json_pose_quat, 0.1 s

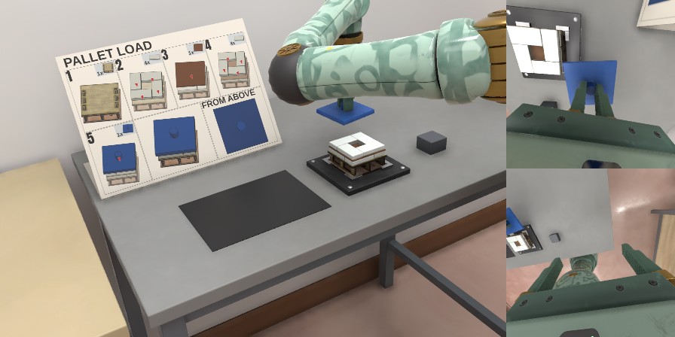R 425 -181 345, 0 0 -100, 0 -100 0, 110. L 529 158 103, 2 0 -100, 99 -16 2, 16. Camera -325 794 539, 79 -37 -48, -47 -88 -9
{"right": {"position": [0.425, -0.181, 0.345], "rotation": [0.001, -1.000, 0.000, 0.001], "gripper": 0.110}, "left": {"position": [0.529, 0.158, 0.103], "rotation": [0.008, 0.763, 0.646, 0.007], "gripper": 0.016}}

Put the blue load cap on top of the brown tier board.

{"right": {"rotation": [0.000, -1.000, 0.000, 0.000]}, "left": {"position": [0.481, 0.186, 0.100], "rotation": [0.002, 0.784, 0.621, 0.001], "gripper": 0.011}}
